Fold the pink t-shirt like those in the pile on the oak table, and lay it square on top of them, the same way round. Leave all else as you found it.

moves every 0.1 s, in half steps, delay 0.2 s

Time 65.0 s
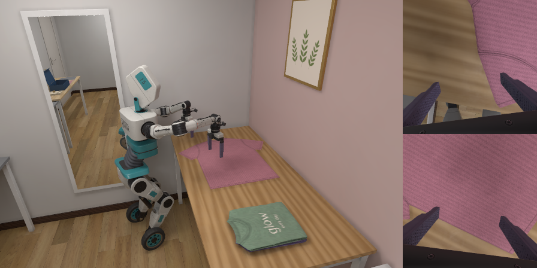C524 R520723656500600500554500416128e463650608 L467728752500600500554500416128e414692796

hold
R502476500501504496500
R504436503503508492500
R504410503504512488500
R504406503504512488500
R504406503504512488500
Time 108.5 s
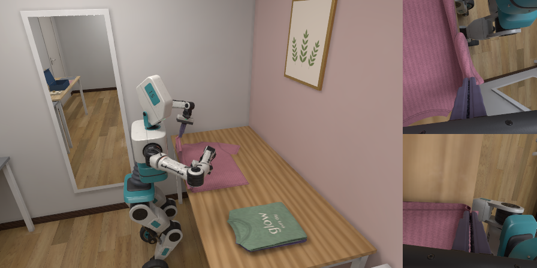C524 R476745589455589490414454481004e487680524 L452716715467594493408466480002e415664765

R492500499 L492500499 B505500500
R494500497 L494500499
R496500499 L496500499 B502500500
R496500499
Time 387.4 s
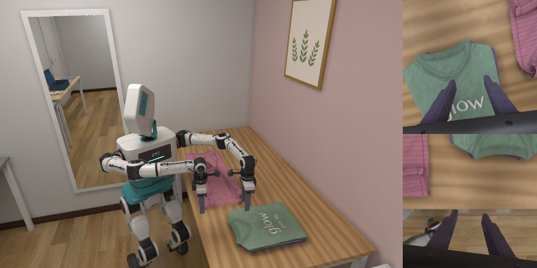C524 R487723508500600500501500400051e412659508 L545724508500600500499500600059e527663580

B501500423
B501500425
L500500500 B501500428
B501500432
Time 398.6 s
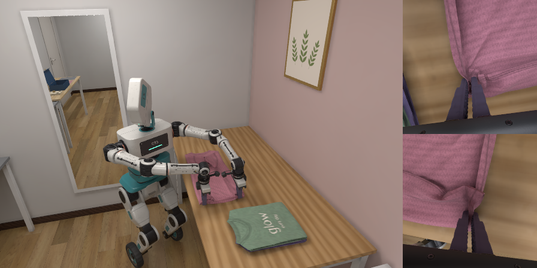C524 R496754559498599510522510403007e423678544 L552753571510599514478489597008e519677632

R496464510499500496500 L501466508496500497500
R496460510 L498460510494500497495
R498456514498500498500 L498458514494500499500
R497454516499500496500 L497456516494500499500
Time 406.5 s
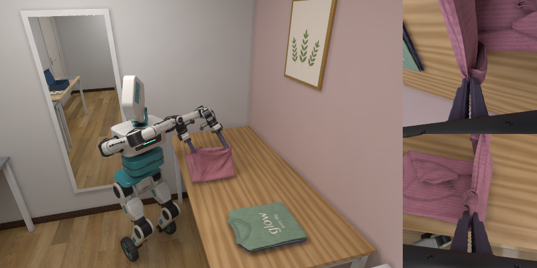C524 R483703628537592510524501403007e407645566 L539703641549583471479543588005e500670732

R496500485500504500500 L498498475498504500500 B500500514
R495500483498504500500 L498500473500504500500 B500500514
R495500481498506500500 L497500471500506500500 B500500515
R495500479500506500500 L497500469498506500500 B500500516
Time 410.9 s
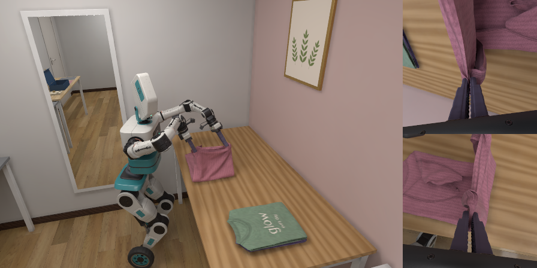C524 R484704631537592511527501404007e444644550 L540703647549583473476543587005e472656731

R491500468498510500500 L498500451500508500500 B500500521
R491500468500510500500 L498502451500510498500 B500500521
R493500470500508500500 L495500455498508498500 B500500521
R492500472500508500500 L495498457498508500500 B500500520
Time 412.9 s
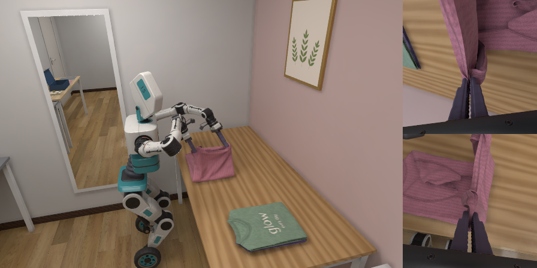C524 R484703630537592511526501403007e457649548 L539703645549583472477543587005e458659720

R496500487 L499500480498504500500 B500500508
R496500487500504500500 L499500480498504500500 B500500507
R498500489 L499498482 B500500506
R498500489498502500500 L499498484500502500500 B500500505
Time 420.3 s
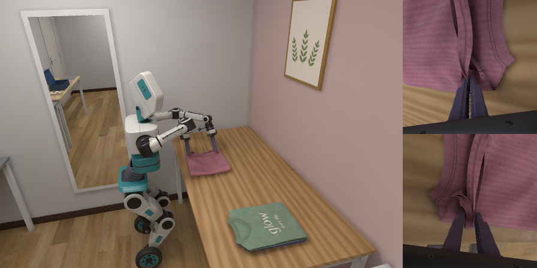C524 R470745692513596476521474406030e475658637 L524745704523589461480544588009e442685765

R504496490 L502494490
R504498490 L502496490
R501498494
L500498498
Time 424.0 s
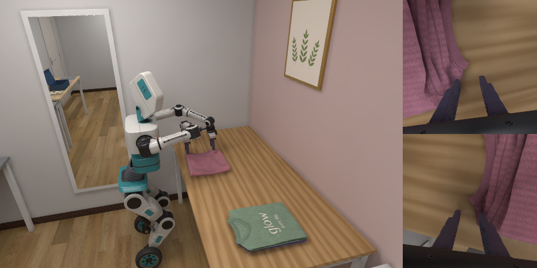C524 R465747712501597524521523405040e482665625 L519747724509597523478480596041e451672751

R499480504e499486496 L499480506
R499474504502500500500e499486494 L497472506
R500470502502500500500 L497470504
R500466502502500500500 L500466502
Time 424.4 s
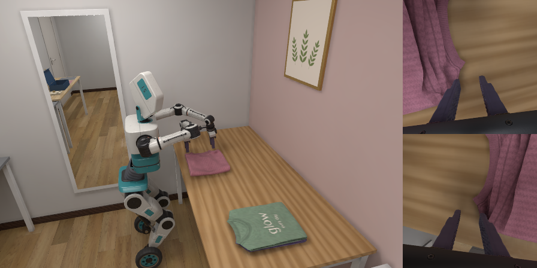C524 R465744713501597526521525406040e482662624 L518743725509597523478480596041e450670752

R500466502502500500500 L500468502
R500468502502500500500 L500470502
R500472502 L500472500
R500484500 L500482500
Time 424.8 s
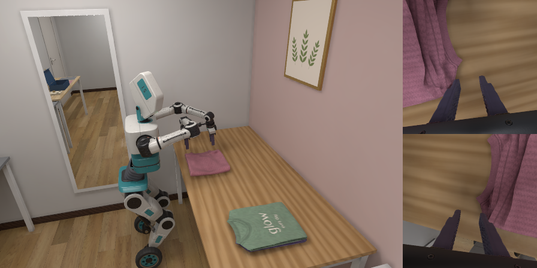C524 R465736714501596528521527406040e482659623 L518736726509597523479480596041e449667752

R500494500
hold
hold
R504494485498494500500 L497494506498494500500
R509486467496488497503 L492488513496486499503
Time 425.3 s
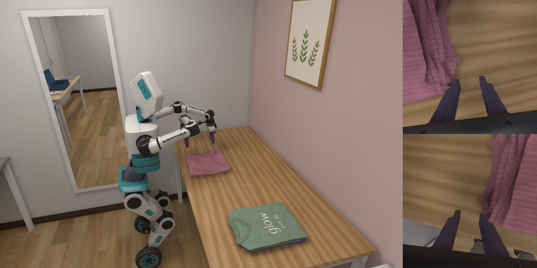C524 R465734714501596528521527406040e482658622 L518733726509597523478480596041e449666752

R513484459496484497500 L490484515496482497500
R513484457494484497504 L488484514494482497500
R513482454493482495500 L487482516494480497500
R514480452493480495500e502484464 L487482518494478499500
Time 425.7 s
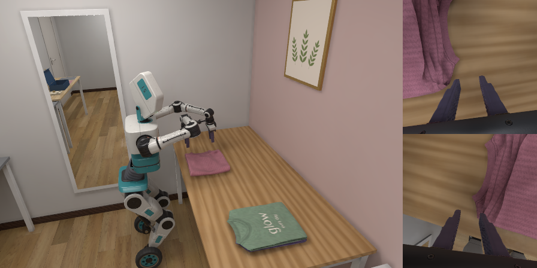C524 R467731707500597526530525408040e483657615 L516731728508597521469482593044e447665755

R516480450493480495500e500484462 L487482518492478499500
R518480448493480495504e500488462 L489480517492478497504e485488520
R519480446491478494500e500492462 L487480516492476497500e485486520
R519478444491476494500e498488463 L487478516492474497500
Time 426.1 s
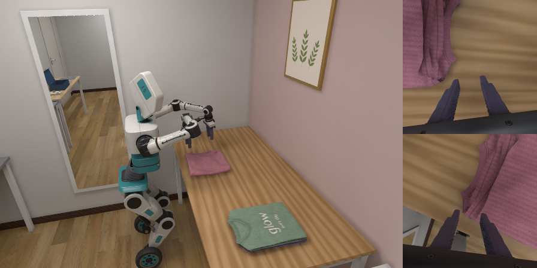C524 R470727696501598521544519412048e483654607 L514727732507598517453488588048e444663760

R519478444491476494500 L487480516492472497500
R521478445491476494504 L489480517492472497504
R523480445491474494500 L490480515492472497500
R523482447489472494500 L490482515492470497500
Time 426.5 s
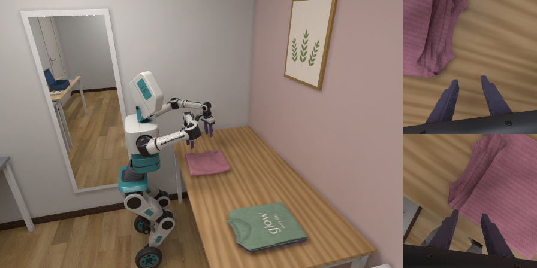C524 R475722684502599515560511421052e483652598 L511722736507599513437495577052e441661764

R523482447489472494500 L490482513490470496500
R524484449489472494504 L492484509490470496505
R524486451489472492500 L495486505490468496500
R526488453489472492500 L495490505490468496500
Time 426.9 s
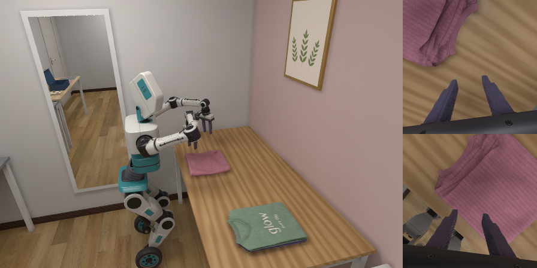C524 R480718672503600509576503435056e482652590 L509718739508599508421502561057e437661768

R525490455491472494500e492494472 L497492504490468496500
R525492459493470495500 L498494500492468497500e491492507
R524496461495468495500 L497494495494468499500
R524496465494468497503 L493494495496468499500
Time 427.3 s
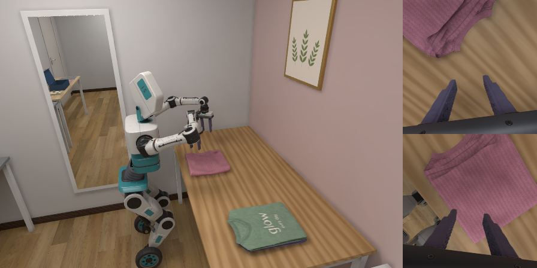C524 R485716662507600503588495453056e480651584 L508716739509600503408508539057e435660770

R523496467496470499500 L491496492498468500500
R525496468496470499500 L489496490498468500500
R525496468496468499500 L486496486498468500500
R525498470496468499503 L484498483496468501500
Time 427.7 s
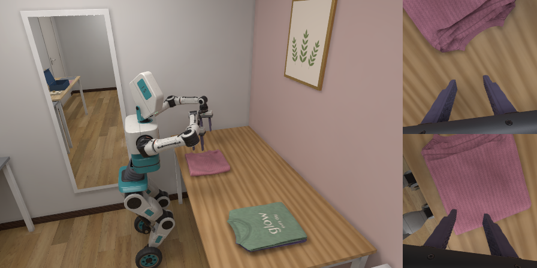C524 R490715655508600502597493476056e480654578 L506715738510600502402509516057e434659771

R524498474498470500500 L483498481496470501500
R524496475498470500500 L481498479498470500500
R524496477496470497500 L479496476498470500500
R524498479496472497500 L480496474496472499500e496486499
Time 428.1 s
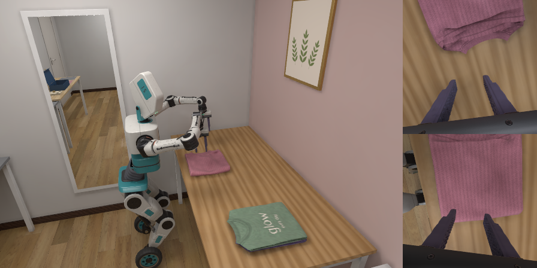C524 R496714648508600502600492499059e479656573 L503714734509600502401509492057e433659771

R523500481498472500500 L480498474496472501500e496488499
R523498481498472500500 L478498472498472502500
R523498485496474499500 L479500468498474500500
R520498487496476499500e497498493 L480498471498476500500
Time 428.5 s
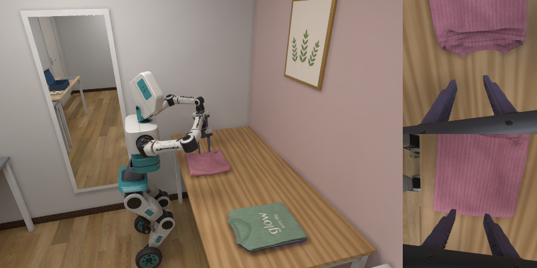C524 R501714644508600502597492522059e478658570 L498714729509600502405509470057e433657771

R520498489498476498500e497496495 L482498471496476499500
R520498491498476498500 L483498469496476501500
R519500493498478500500 L483500469498478502500
R517500495498480500500 L484500471498480500500
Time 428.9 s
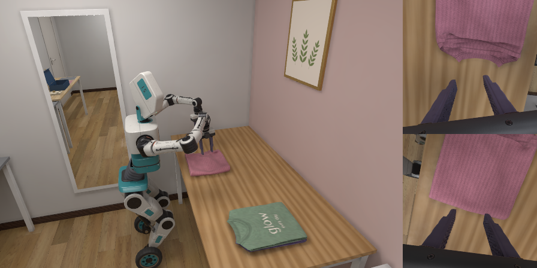C524 R506713641508600502591492540059e478658569 L494713722509600502413509452057e433655770

R515500496498480500500 L484500471498482500500
R515500496498482500500 L486500473498482502500
R515500496498484498500 L488500474498484502500
R514500498498486498500 L489500478498486500500
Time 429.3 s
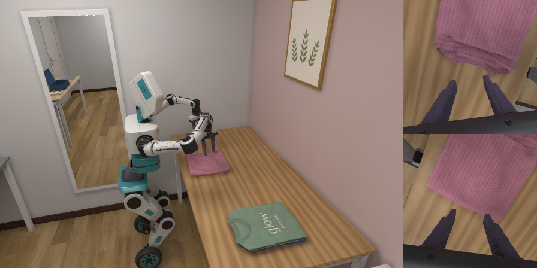C524 R509713640508600501584493554059e478659570 L491713715509600502421508439057e434654769

R508500501500492500500 L492500487
L497500495500496500500
R500500500
hold
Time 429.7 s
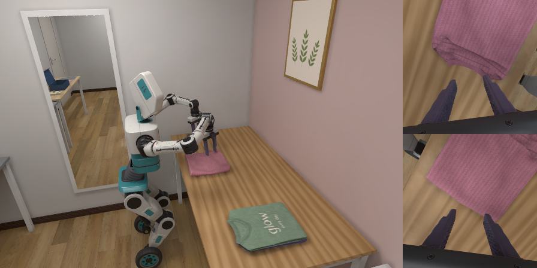C524 R512713640508600501579493561059e478659570 L489713712509600501426507433057e435654768

L500500500
hold
B500500498
B500500494
B500500487
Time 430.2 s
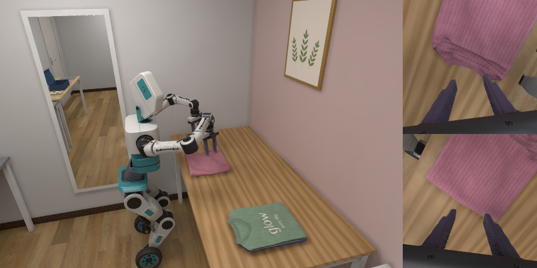C524 R512713640508600501579493560059e478659570 L489713711508600502427507432057e435654767

B501500480
L500500498 B501500473
R500500498 B501500467
L500500498500502500500 B501500461
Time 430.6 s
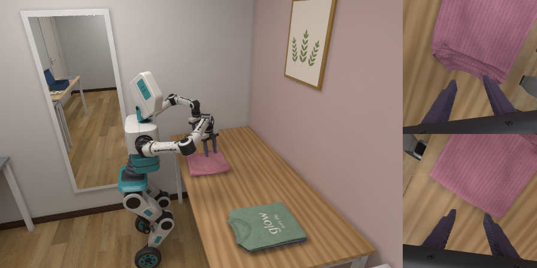C524 R511713632508600501583493556059e473659565 L492713705509600501423507437057e442654764

B501500454
B501500448
B501500443
B501500439
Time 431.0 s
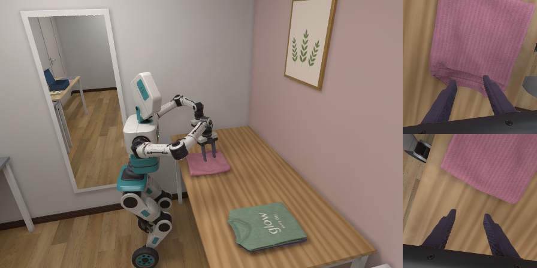C524 R507713615508600500589493544059e460659553 L498713690508600500415507448057e456654755

B501500434
R498500498 B502500430
L500500498 B502500426
B502500423
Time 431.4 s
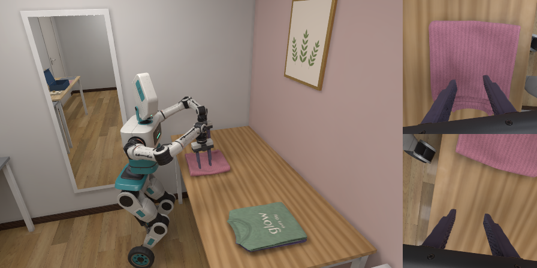C524 R496713591508600498596492525059e439659540 L503713666508600498406507466057e475654739

B502500421
B502500419
B502499417
B502499416
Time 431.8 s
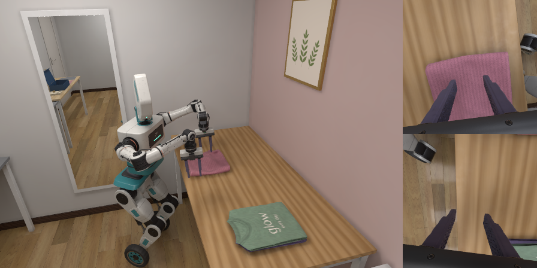C524 R478713566508600496600492502059e410659530 L503713637507600496401507490057e493654714

B502500416
B501500417
B501500418
B502500419
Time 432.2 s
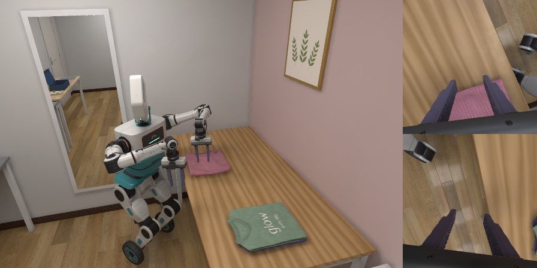C524 R453713545506600495597492476059e378659527 L495713607506600495401507515057e505654684

B502500420
B502500423
B502500426
B502500430
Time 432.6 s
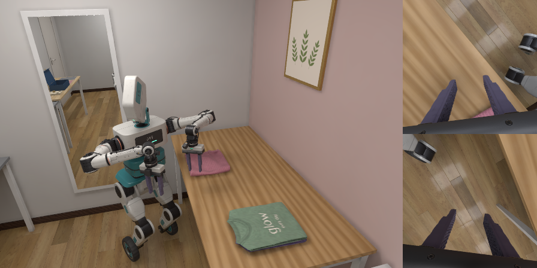C524 R425713531505600493588492454059e347659532 L480713582505600493408507539057e509654654

B501500434
B501500439
B501500444
R502500500 B501500449
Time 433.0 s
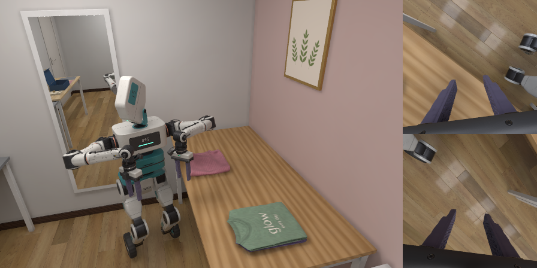C524 R399713526504600492577492437059e324659542 L464713564503600492418507557057e506654629

L502500500 B501500454
B501500460
B501500467
B501500474
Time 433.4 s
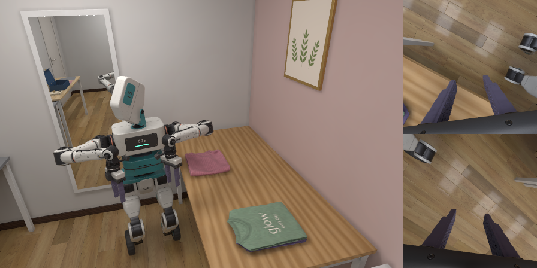C524 R381713525502600492567492426059e309659552 L451713553502600492427507568057e502654612

R502500500 B501500480
B500500487
L502500502 B500500494
R502500500 B503500498
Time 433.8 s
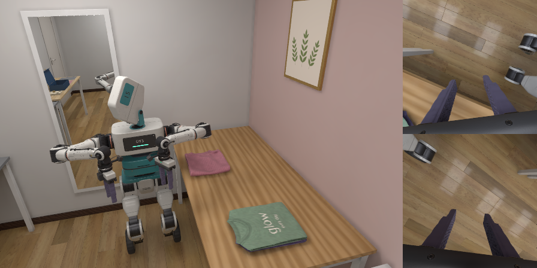C524 R373713525502600492562493422059e303659557 L444713549502600492431507572057e499654604

B509500500
B517500500
B526500500
B534500500
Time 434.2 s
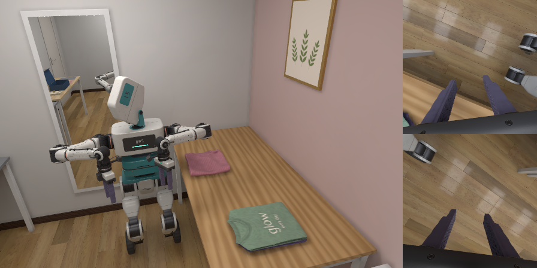C524 R374713522502600492562492422059e304659553 L445713546502600491431507572057e500654601

B541500500
B547500500
B553500500
B558500500
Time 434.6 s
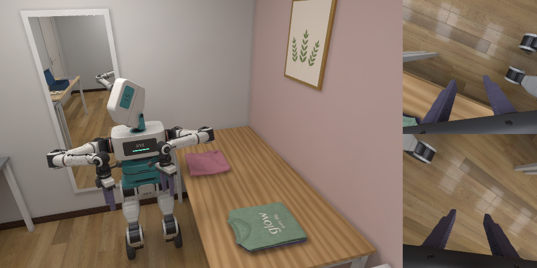C524 R378713505502600492562492422059e308659537 L449713529502600491431507572057e505654584

B562500500
B566500500
B568500501
B570500501
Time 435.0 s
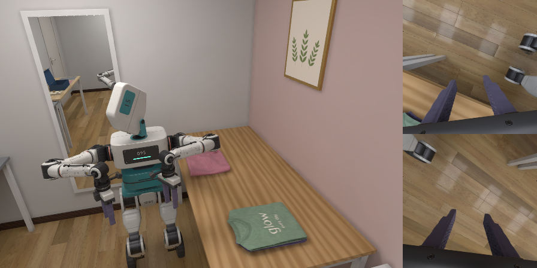C524 R385713479502600492562492422059e315659511 L456713503502600491431507572057e512654558

B570500500
B570500500
B569500500
B567500500
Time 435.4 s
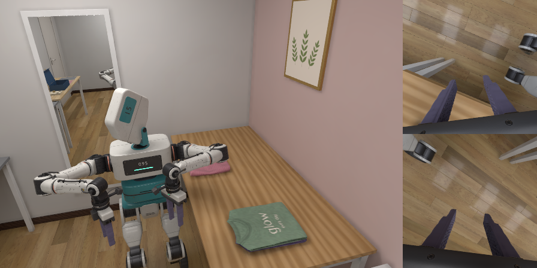C524 R394713449502600492562493422059e323659481 L465713474502600492431507572057e520654528

B563500500
B558500500
B553500500
B548500500
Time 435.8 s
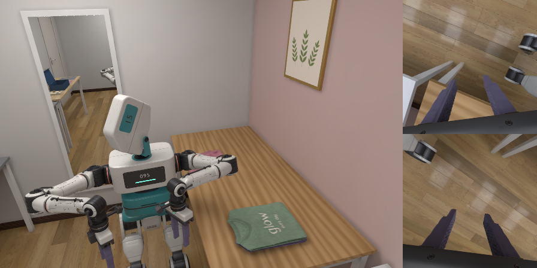C524 R401713422502600492562493422059e331659454 L472713446502600492431507572057e527654502

B542500500
B535500500
B527500501
B518500501
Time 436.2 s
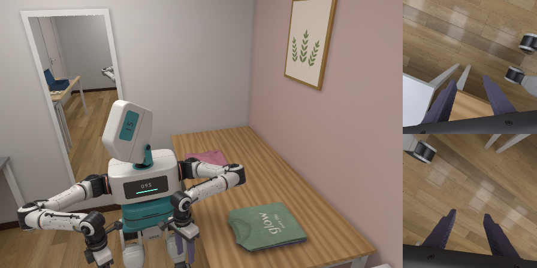C524 R406713404502600492562493422059e336659436 L477713428502600492431507572057e532654483

B510500500
hold
hold
hold
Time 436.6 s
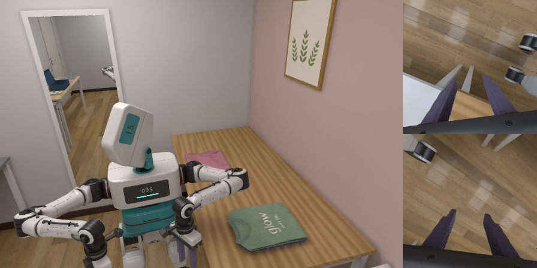C524 R407713399502600492562493422059e337659431 L478713423502600492431507572057e533654478

hold
hold
hold
B500500503
B500500508
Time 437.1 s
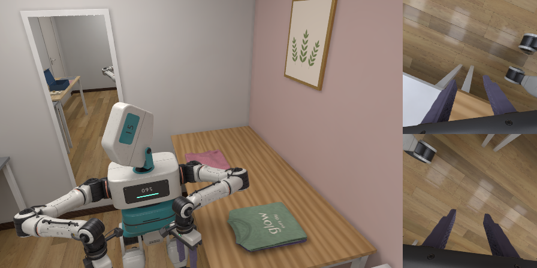C524 R407713399502600492562493422059e337659431 L478713424502600492431507572057e533654479

B500500513
B500500517
B500500522
R502500500 B500500526
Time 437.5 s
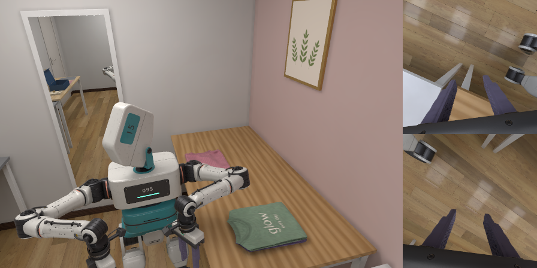C524 R412713399502600492565493424059e341659428 L482713426502600492429507570057e535654483

B500500530
B500500534
B500500539
L502500502 B500500543
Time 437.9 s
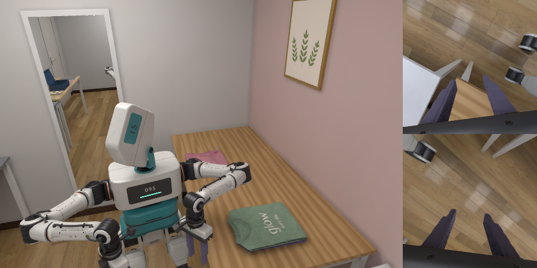C524 R424713399503600492572493431059e350659421 L491713432503600492423507563057e539654493

B500500547
B500500551
B500500555
R502500500 B500500558
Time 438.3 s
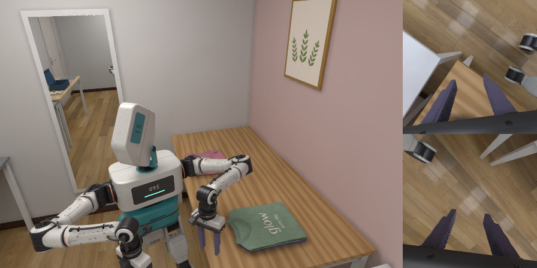C524 R442713400504600493581493441059e366659412 L504713443504600492415507551057e543654510

B500500561
B500500564
B500500567
B500500570
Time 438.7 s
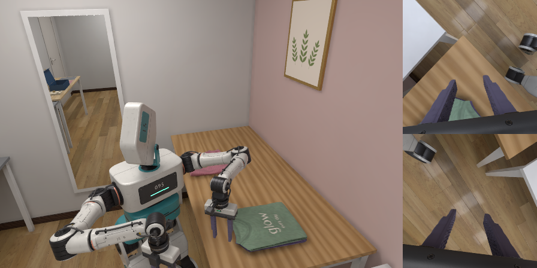C524 R466713406505600494590493457059e389659404 L518713460505600493407507535057e544654533

B500500573
B500500576
B500500578
B500500579
